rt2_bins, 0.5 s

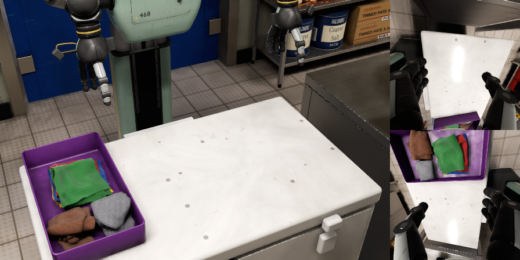R 426 -293 1104, 21 0 -98, -98 1 -21, 110, tips 0 -65 145, 23 63 147, 0 63 147, -23 63 146. L 436 282 1083, 18 1 -98, 98 -1 18, 110, tips 0 65 145, 23 -63 146, 0 -63 147, -23 -63 146. Base. Camera 1491 -527 1780, -72 34 -60, 43 90 0

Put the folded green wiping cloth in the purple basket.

0 127 137 132 127 124 128 33 128 128 128 128 128 128 128 128 128 128 128 128 125 128 134 127 124 128 32 128 128 128 128 128 128 128 128 128 128 128 128 128 128 128
